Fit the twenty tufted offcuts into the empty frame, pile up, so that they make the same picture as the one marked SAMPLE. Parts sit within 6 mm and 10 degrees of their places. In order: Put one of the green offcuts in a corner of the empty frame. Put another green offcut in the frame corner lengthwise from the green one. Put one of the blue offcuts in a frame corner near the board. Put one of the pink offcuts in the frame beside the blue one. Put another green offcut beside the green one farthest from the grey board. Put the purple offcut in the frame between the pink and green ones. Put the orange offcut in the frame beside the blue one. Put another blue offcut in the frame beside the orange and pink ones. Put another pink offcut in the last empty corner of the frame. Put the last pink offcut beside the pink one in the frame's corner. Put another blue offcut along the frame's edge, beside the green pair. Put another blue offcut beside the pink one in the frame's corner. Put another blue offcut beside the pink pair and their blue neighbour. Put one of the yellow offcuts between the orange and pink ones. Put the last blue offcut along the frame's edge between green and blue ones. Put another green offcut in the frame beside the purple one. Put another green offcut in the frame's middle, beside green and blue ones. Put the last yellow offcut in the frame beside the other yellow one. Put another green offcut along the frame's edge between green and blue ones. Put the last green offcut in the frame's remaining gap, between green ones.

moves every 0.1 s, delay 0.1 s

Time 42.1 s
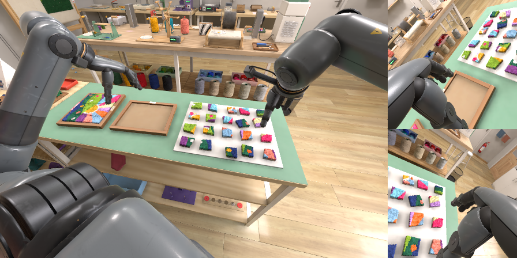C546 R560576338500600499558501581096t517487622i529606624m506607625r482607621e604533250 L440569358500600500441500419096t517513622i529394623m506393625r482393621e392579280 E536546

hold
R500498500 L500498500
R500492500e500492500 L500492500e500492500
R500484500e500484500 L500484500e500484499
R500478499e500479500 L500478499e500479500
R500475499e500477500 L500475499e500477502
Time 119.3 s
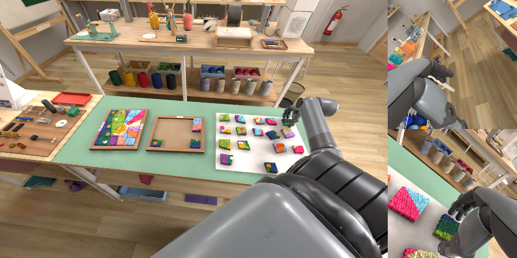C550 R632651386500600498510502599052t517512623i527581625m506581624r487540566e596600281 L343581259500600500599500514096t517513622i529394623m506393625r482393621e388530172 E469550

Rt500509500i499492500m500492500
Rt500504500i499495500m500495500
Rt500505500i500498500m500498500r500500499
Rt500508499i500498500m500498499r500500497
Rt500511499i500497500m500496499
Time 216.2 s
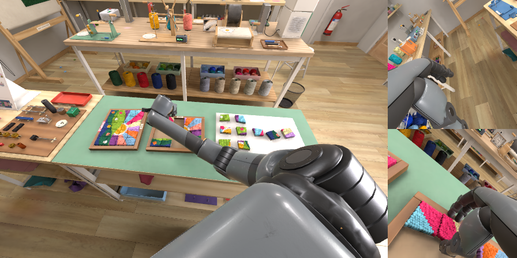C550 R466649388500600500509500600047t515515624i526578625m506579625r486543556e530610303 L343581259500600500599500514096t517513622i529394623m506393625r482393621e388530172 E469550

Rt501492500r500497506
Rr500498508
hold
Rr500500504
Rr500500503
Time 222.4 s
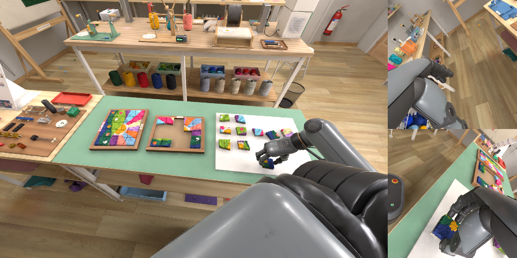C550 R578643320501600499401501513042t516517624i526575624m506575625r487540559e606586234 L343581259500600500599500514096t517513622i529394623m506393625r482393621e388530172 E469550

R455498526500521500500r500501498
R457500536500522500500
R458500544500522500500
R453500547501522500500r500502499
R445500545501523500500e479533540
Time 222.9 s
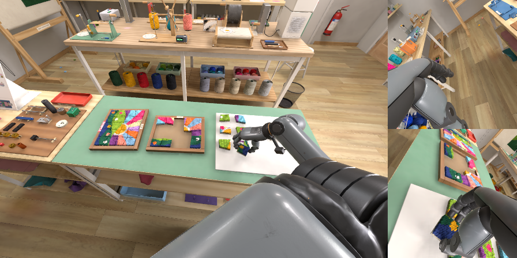C550 R554642338501600498414502551042t516517624i526575624m506575625r487541557e602595243 L343581259500600500599500514096t517513622i529394623m506393625r482393621e388530172 E469550

R436499538501523500500e469537541
R430499530501523500500e460536539
R427500519501523500500e452534532
R426500508501522500500e447530524
R432501496501522499500
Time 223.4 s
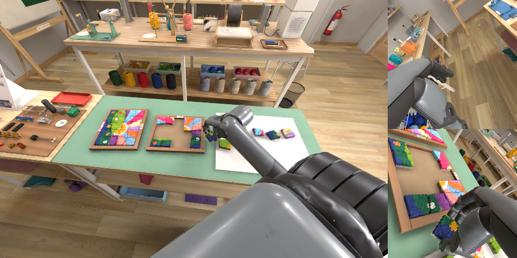C550 R518641355500600498444501583042t516517624i526575624m506575625r486543556e585613264 L343581259500600500599500514096t517513622i529394623m506393625r482393621e388530172 E469550

R441501486501522499500
R452500480501522500500
R461500480500522500500
R465502492500520500500e470504512
R465504505500516500500e479499530
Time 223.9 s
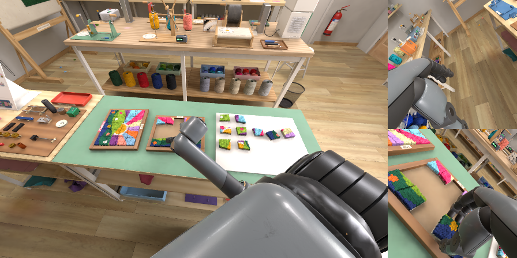C550 R489642347500600498482502598042t516517624i526575624m506575625r486543556e558623267 L343581259500600500599500514096t517513622i529394623m506393625r482393621e388530173 E469550

R473505510500512500500e484497530
R482505507500508500500e487498518
R491502503
hold
hold
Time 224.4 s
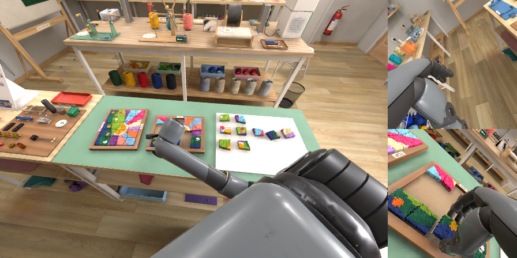C550 R478644350500600499499501600042t516517624i526575624m506575625r486543556e550622277 L343581259500600500599500514096t517513622i529394623m506393625r482393621e388530172 E469550

R501501500
hold
R501503501
R501506501500499500500
R501509501
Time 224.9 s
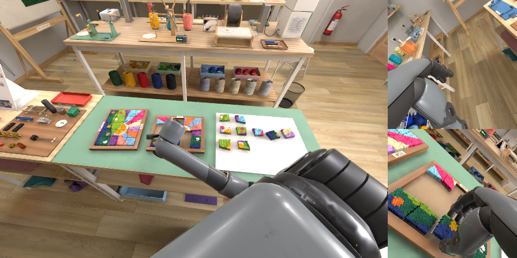C550 R478645350500600499498501600042t516517624i526575624m506575625r486543556e550622277 L343581259500600500599500514096t517513622i529394623m506393625r482393621e388530172 E469550

R501510500
R498508499
R495504497
R496502497
hold
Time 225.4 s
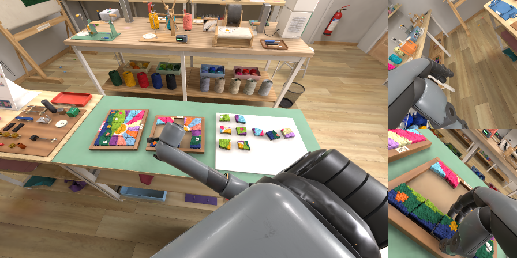C550 R477649349500600499498501600042t516517624i526575624m506575625r486543556e550622276 L343581259500600500599500514096t517513622i529394623m506393625r482393621e388530172 E469550

R500501500t502510499
hold
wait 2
Rt501507499i500496500m500496499
Rt500502500i500499500m500499500
Rt500499500i500501500m500501500
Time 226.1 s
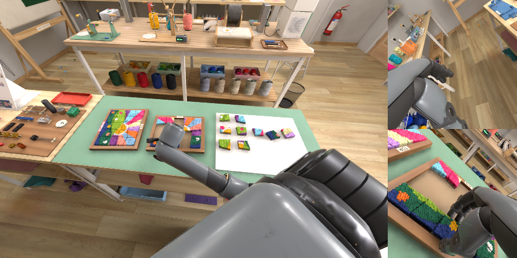C550 R477649349500600499498501600042t517517624i526575624m506575625r486543556e550622276 L343581259500600500599500514096t517513622i529394623m506393625r482393621e388530172 E469550

Rt500499500i500501500m500501500
Rt500498500i500502500m500502500
Rt500498500i500503500m500503500
Rt500494500i501506500m500507500r500499502
Rt500490500i501511500m500511500r500498506
Rr500497506
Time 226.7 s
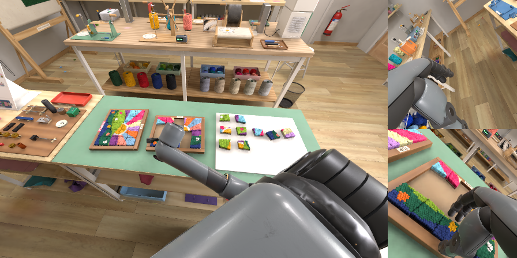C550 R477649349500600499498501600050t517513624i526579625m506580625r486543556e550622276 L343581259500600500599500514096t517513622i529394623m506393625r482393621e388530172 E469550

Rr500498507
Rr500499505
Ri500501500
hold
Rr500500501
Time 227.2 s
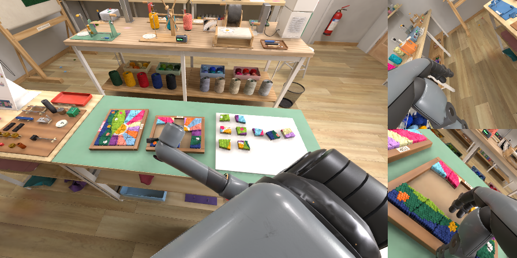C550 R477649349500600499498501600068t517504624i527589625m506589625r487540566e550622276 L343581259500600500599500514096t517513622i529394623m506393625r482393621e388530172 E469550

hold
R500499500
R500497500
R500493500
R502490500
R508488503
R515486507500501500500
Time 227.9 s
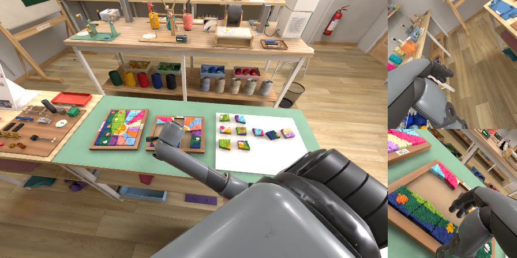C550 R477646349500600499498501600068t517504624i527589625m506589625r487540566e550622276 L343581259500600500599500514096t517513622i529394623m506393625r482393621e388530172 E469550

R525486512500502500500
R534488516500502500500
R542493520500503500500e522497501
R548497523500503500500e525496500
R551498525500503500500e524495499
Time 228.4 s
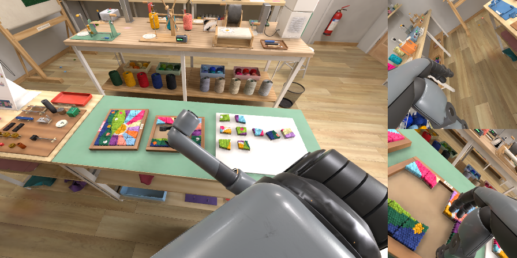C550 R493640357500600499501501600068t517504624i527589625m506589625r487540566e557622277 L343581259500600500599500514096t517513622i529394623m506393625r482393621e388530172 E469550

R551499525500504500500e523494499
R551500524500504499500
R550500524501504499500
R550501524501503500500
R550502524500503500500
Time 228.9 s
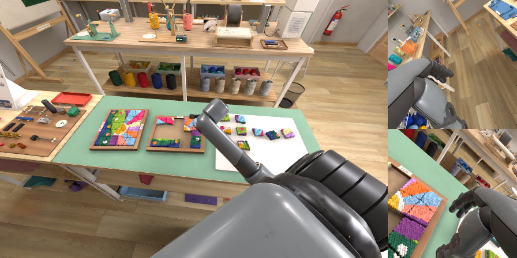C550 R521640370500600499508501600068t517504624i527589625m506589625r487540566e569618277 L343581259500600500599500514096t517513622i529394623m506393625r482393621e388530172 E469550

R551504524500504500500
R550505524501504500500
R550505524501504499500
R549505524500504499500e515491509
R543505521500503500500
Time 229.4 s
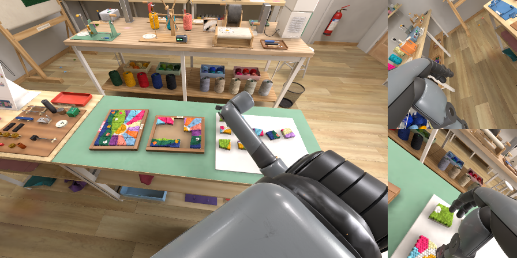C550 R549642384500600499514501599068t517504624i527589625m506589625r487540566e577615279 L343581259500600500599500514096t517513622i529394623m506393625r482393621e388530172 E469550

R535505517500502500500
R525505512501502500500
R516504508
R508502504
hold
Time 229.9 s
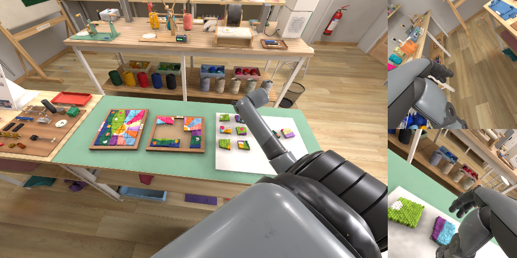C550 R566645392500600499518501598068t517504624i527589625m506589625r487540566e581611283 L343581259500600500599500514096t517513622i529394623m506393625r482393621e388530172 E469550

hold
R500501499i500499500m500499500
R500507499500501499500t500501500
R500513499t500505500i500497500m500497500r500500499
R499514499500501500500t500502500m500498500r500501500
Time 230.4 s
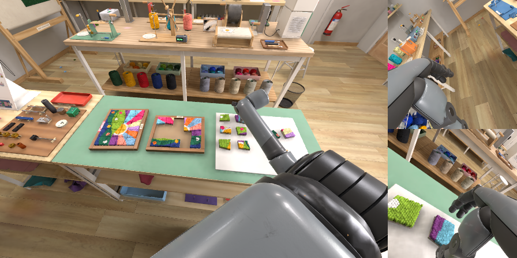C550 R567647393501600499519501598067t517505624i527588625m506588625r487540566e581611282 L343581259500600500599500514096t517513622i529394623m506393625r482393621e388530172 E469550

R499512499t500503500
R500507500t500501500r500500501
hold
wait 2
Rt500505500i499494500m500494500
Rt500511500i499489500m500489500
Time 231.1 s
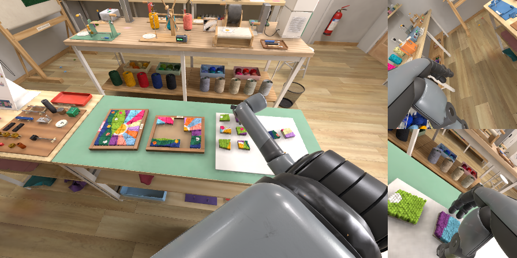C550 R567651393500600499520501598062t517508624i527586625m506586625r487540567e580612282 L343581259500600500599500514096t517513622i529394623m506393625r482393621e388530172 E469550

Rt500512500i499488500m500488500
Rt500511500i499494500m500493500
Rt500499500i500501500m500499500
Rt501504500i500499500m500498499r500500499
Rt501508498i500496499m500496498r500500497
Rt501511498i500495499m500495498
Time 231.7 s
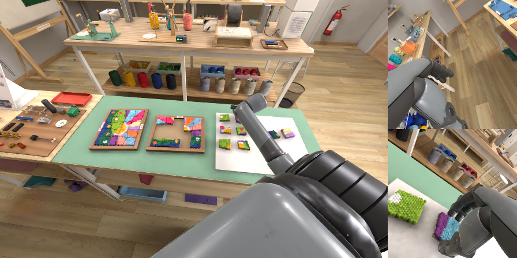C550 R567651393500600499520501598048t517514624i526577625m506578625r487540567e580612282 L343581259500600500599500514096t517513622i529394623m506393625r482393621e388530172 E469550

R500496500t500512498i500494499m500493498r500500497
R500490499t500511499m500493499r500500497
R496486499500498500500r500500497
R489485498500496500500r500500497
R479486497500492500500
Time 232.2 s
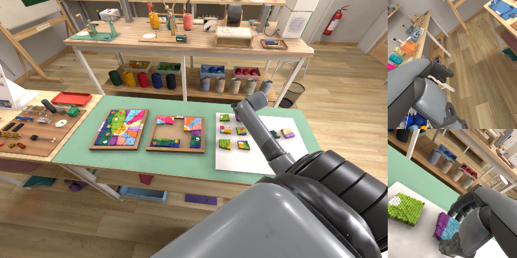C550 R566648392501600499519501598045t516515623i526576624m506577625r487540562e580612282 L343581259500600500599500514096t517513622i529394623m506393625r482393621e388530172 E469550

R468486495499487500500m500494499r500500497
R458489493500482500500
R450495492500479500500
R446499491500477500500r500501498
R444500491500476501500
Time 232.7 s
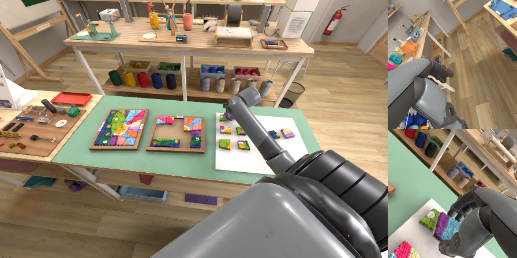C550 R547642389501600499491501600045t516515623i526576624m506577625r487540558e580611284 L343581259500600500599500514096t517513622i529394623m506393625r482393621e388530172 E469550

R444500491499476501500
R445500491499477500500t501511499r500502499
R444500491500477501500
R444500491500476501500
R444500491500476501500
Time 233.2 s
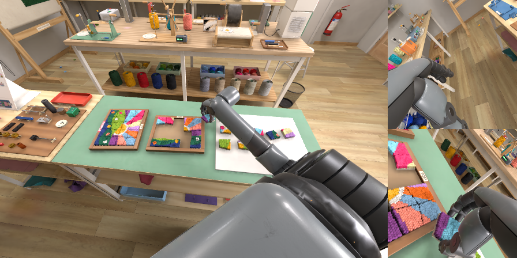C550 R516642384501600499448501585045t516515623i526576624m506577625r486543556e576611291 L343581259500600500599500514096t517513622i529394623m506393625r482393621e388530172 E469550

R444500492500477501500
R444500492500477501500
R445499491500476500500
R445499491500476500500
R444500491500477501500
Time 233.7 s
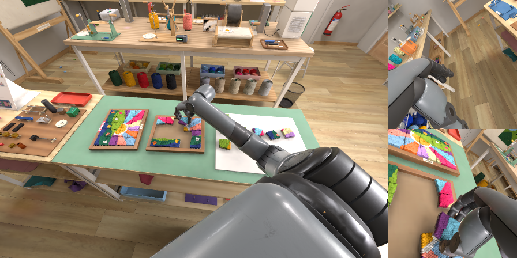C550 R484642379501600499415501553045t516515623i526576624m506577625r486543556e564608304 L343581259500600500599500514096t517513622i529394623m506393625r482393621e388530172 E469550

R448501492500479501500
R455502493500481501500
R465503494500485501500
R476504496500490501500
R486504498500494500500
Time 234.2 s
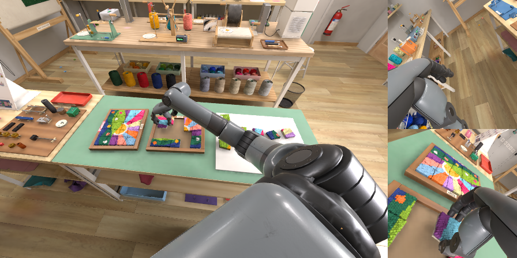C550 R458643375501600499402501518045t516515623i526576624m506577625r486543556e547603314 L343581259500600500599500514096t517513622i529394623m506393625r482393621e388530172 E469550

R495502499
hold
hold
hold
R500502501500499501500
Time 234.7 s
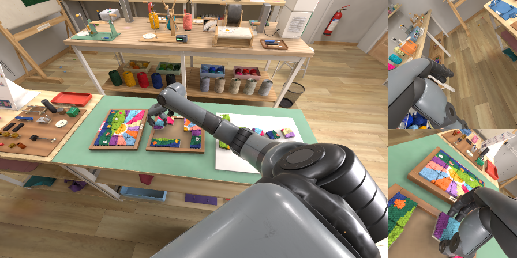C550 R454644374501600499401501512045t516515623i526576624m506577625r486543556e544602315 L343581259500600500599500514096t517513622i529394623m506393625r482393621e388530172 E469550

R500506501500498501500
R500510501
R500512501
R498508502
R497504504
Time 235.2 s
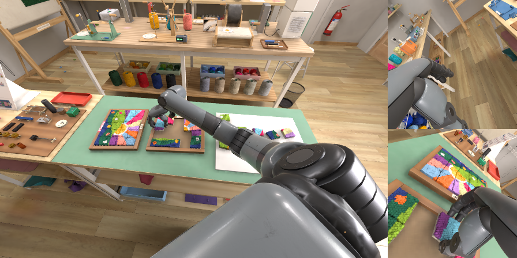C550 R454648375500600499401500510045t516515623i526576624m506577625r486543556e543602315 L343581259500600500599500514096t517513622i529394623m506393625r482393621e388530172 E469550

R498502504
hold
R500500500
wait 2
Rt500506500i500498500m500497500
Rt500501500i500500501m500499500
Rt500499500i500501500m500501500
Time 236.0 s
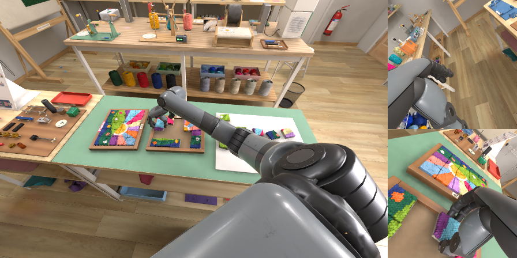C550 R453649376500600499401500510046t517514624i526576624m506577625r486543556e542602316 L343581259500600500599500514096t517513622i529394623m506393625r482393621e388530172 E469550

Rt500498500i500502500m500502500
Rt500498500m500502500
Rt500497500i500503500m500503500
Rt500494500i501507500m500507500r500499504
Rt500496500r500497506
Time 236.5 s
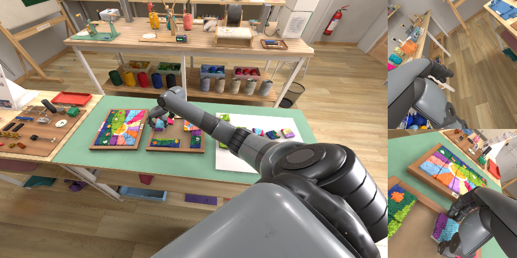C550 R453649376500600499401500510051t517512624i526579625m506580625r486543556e542601315 L343581259500600500599500514096t517513622i529394623m506393625r482393621e388530172 E469550

Rr500498507
Ri500502500r500499506
Rr500500504
Rr500500503
hold
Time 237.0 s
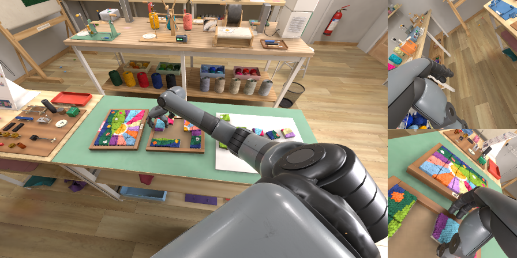C550 R453649376500600499401500510061t517508624i527585625m506586625r487540565e542601315 L343581259500600500599500514096t517513622i529394623m506393625r482393621e388530172 E469550

R500499500
R500496500
R500491500
R504488500500501500500
R512487499500504500500
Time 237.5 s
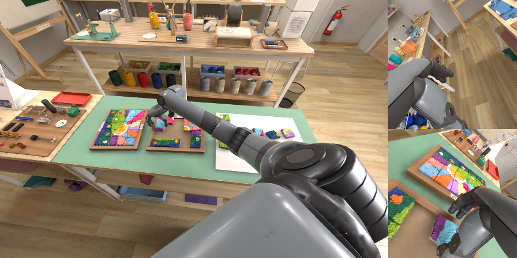C550 R453647376500600499401500511062t517507624i527585625m506586625r487540566e542601316 L343581259500600500599500514096t517513622i529394623m506393625r482393621e388530172 E469550

R523487498500508500500
R534487498500511500500
R545489498499514500500
R554493496499518499500
R559497496500520499500
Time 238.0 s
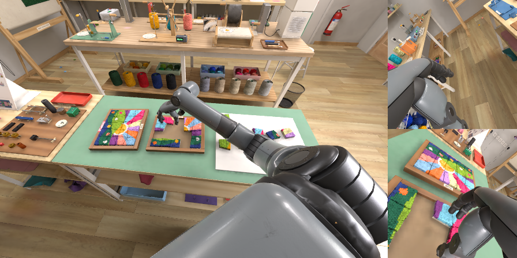C550 R471640375500600499405500531062t517508624i527585625m506586625r487540566e556604311 L343581259500600500599500514096t517513622i529394623m506393625r482393621e388530172 E469550

R560499496500520500500
R560500496499520500500
R560501496499519499500
R560501497500519499500e527503465
R559501497500520500500
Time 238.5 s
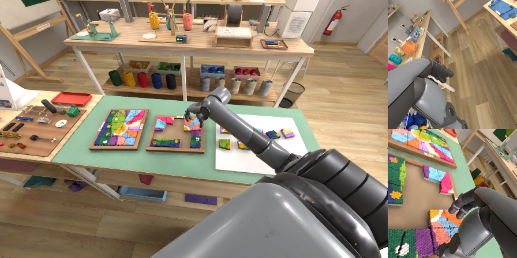C550 R505639373500600499423500564062t517508624i527585625m506586625r487540566e578608294 L343581259500600500599500514096t517513622i529394623m506393625r482393621e388530172 E469550

R559501496499520500500
R560500496499520499500
R560501496500520499500
R560502497500520499500
R560504497500520499500
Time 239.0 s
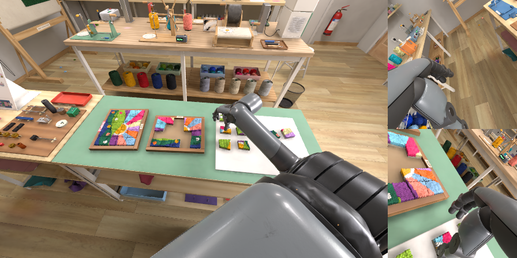C550 R538640371500600499454501589062t517508624i527585625m506586625r487540566e590608274 L343581259500600500599500514096t517513622i529394623m506393625r482393621e388530172 E469550

R559505497500520499500
R559506496500520500500
R559506496500520500500
R556506497499518499500
R549506497499516499500
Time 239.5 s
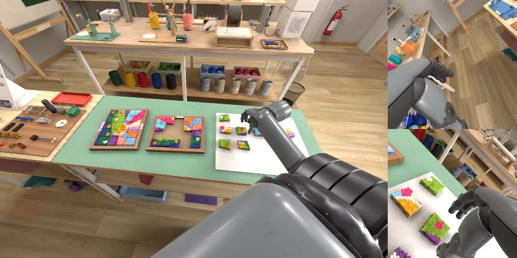C550 R571642369500600499491501600062t517508624i527585625m506586625r487540566e593607260 L343581259500600500599500514096t517513622i529394623m506393625r482393621e388530172 E469550

R537506498500513499500
R526506499500509499500
R515504499500505500500
hold
hold
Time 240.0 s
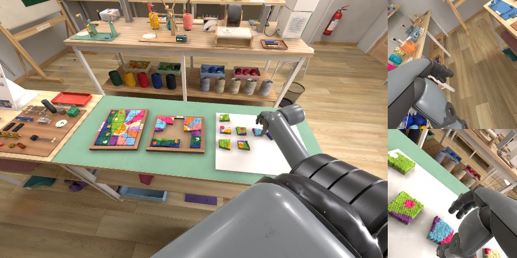C550 R587645368500600499509501600062t517508624i527585625m506586625r487540566e592607256 L343581259500600500599500514096t517513622i529394623m506393625r482393621e388530172 E469550

hold
R500500501
R500501501t500503500i500498500m500497500
R499506500i500499500m500498499
R497512499501501499500t500507500i500497500m500496499r500500498
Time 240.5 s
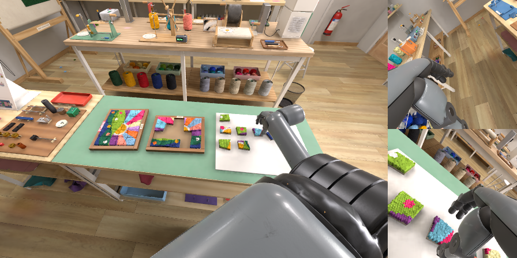C550 R587646368500600499509501600059t517509624i527585625m506585625r487540566e592607256 L343581259500600500599500514096t517513622i529394623m506393625r482393621e388530172 E469550

R498514499t500501500i500499500m500499500r500500501
R499511500t500504500i500497500m500497500r500499500
R500506500t500498500i500499500m500500501r500500501
Rt500499500
Rm500501500
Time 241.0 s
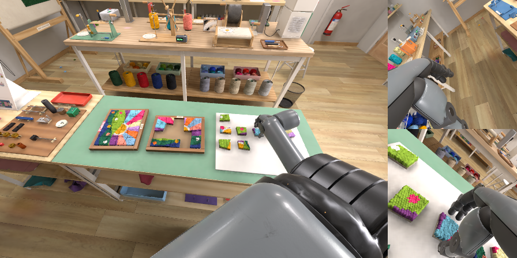C550 R586651368501600500509500600053t517512624i527582625m506582625r487540566e590609255 L343581259500600500599500514096t517513622i529394623m506393625r482393621e388530172 E469550

hold
Rt500502500i500497500m500496500
Rt500508500i499492500m500491500
Rt500512500i499488500m500488500
Rt500511500i499489500m500489500
Rt500498500i500499500m500494500
